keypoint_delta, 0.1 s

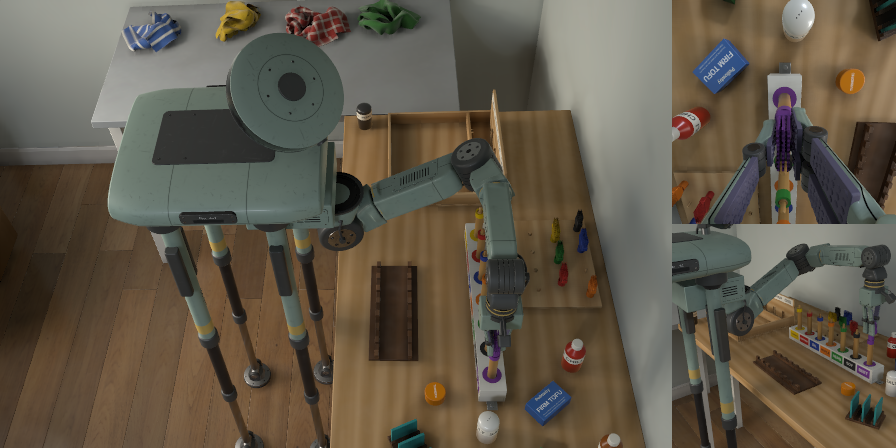R 241 1492 875, 2 100 -1, -100 2 4, 14. Base. Camera 1680, -5 77 63, 100 7 0

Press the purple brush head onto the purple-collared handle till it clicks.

R500500500513500500487500501 B500500500
